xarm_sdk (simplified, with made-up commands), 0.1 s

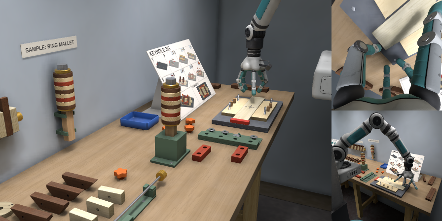R 444 -401 904, 0 0 -100, 100 0 0, 53, tips 0 -34 147, 109 -35 132, 20 28 147, -20 28 147, -111 -36 131. Base. Camera 129 1112 1309, 42 -85 -32, -90 -44 -1
arm.set_servo_cartesian([444.3, -401.3, 903.8, -179.8, 0.0, 90.1])
arm.set_gripper_position(283)
arm.move_thumb(0.0, -34.2, 146.7)
arm.move_index(109.4, -35.5, 132.3)
arm.move_middle(20.5, 27.6, 146.6)
arm.move_ring(-20.3, 27.7, 146.8)
arm.move_little(-111.2, -36.2, 130.7)
base.move(0.0, 0.0, 0.0)

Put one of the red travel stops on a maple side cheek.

arm.set_servo_cartesian([443.8, -361.5, 923.8, -179.6, 0.6, 91.1])
arm.set_gripper_position(247)
arm.move_thumb(0.0, -27.2, 144.7)
arm.move_index(111.4, -36.5, 130.3)
arm.move_middle(17.5, 24.6, 144.6)
arm.move_ring(-18.3, 24.7, 144.8)
arm.move_little(-112.8, -36.8, 129.2)
base.move(0.0, -0.2, 0.0)
